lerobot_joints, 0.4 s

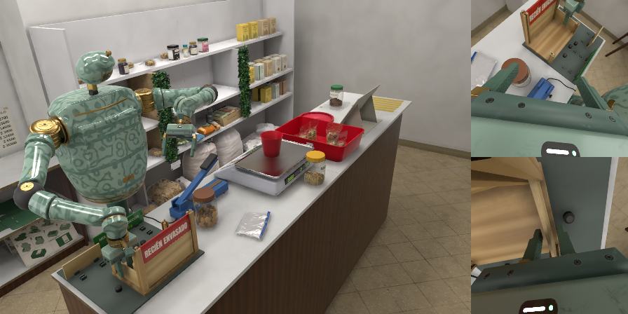R joints 69 44 -84 76 104 -93 61, 504 -315 61, -1 -1 -100, -1 -100 1, 28. L joints 88 57 -81 132 100 -62 31, 388 90 307, 31 -62 -72, -90 -45 0, 110. Torso joints 530. Base. Camera 1421 -816 942, -56 70 -44, 79 61 -5
{"right_j1.pos": 68.7, "right_j2.pos": 44.2, "right_j3.pos": -83.6, "right_j4.pos": 75.9, "right_j5.pos": 104.0, "right_j6.pos": -92.8, "right_j7.pos": 60.5, "right_grip.pos": 26, "left_j1.pos": 87.8, "left_j2.pos": 57.3, "left_j3.pos": -80.6, "left_j4.pos": 132.0, "left_j5.pos": 100.1, "left_j6.pos": -61.8, "left_j7.pos": 30.7, "left_grip.pos": 100, "t1.pos": 529.7, "forward.pos": 0.0, "left.pos": 0.0, "turn_left.pos": 0.0}

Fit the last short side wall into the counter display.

{"right_j1.pos": 69.1, "right_j2.pos": 44.5, "right_j3.pos": -83.5, "right_j4.pos": 76.5, "right_j5.pos": 104.3, "right_j6.pos": -93.3, "right_j7.pos": 61.0, "right_grip.pos": 26, "left_j1.pos": 87.8, "left_j2.pos": 57.3, "left_j3.pos": -80.6, "left_j4.pos": 132.0, "left_j5.pos": 100.1, "left_j6.pos": -61.8, "left_j7.pos": 30.7, "left_grip.pos": 100, "t1.pos": 529.7, "forward.pos": 0.0, "left.pos": 0.0, "turn_left.pos": 0.0}
